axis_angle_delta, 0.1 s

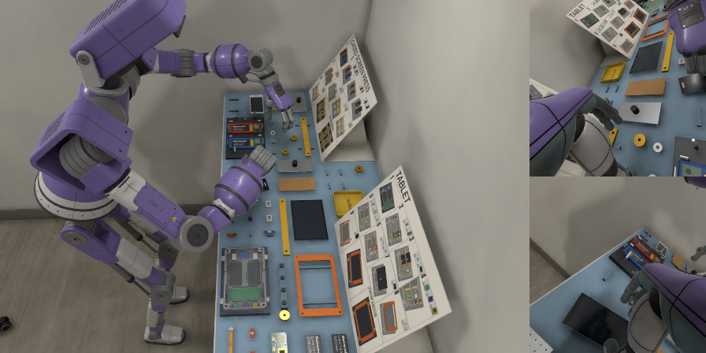R 404 59 41, 0 0 -100, -21 98 0, 36, tips 15 12 112, 15 82 113, 6 43 74, -10 40 66. L 505 264 122, 0 0 -100, -67 74 0, 64, tips 15 -7 125, 24 -86 125, 7 -86 125, -10 -40 66. Base. Camera 429 -907 1112, 2 68 -74, 100 -2 0

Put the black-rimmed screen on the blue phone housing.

right position: -0.1 0.0 -0.6; rotation: -0.04 0.02 1.00 1.4; gripper: 3.5; thumb: 0.0 0.0 0.0; index: 0.0 0.0 -0.1; middle: 0.0 0.0 0.0; ring: 0.0 0.0 0.0
left position: 0.0 0.0 0.0; gripper: 6.4; thumb: 0.0 0.0 0.0; index: 0.0 0.1 0.0; middle: 0.0 0.0 0.0; ring: 0.0 -0.1 0.0
base: 0.0 0.0 0.0
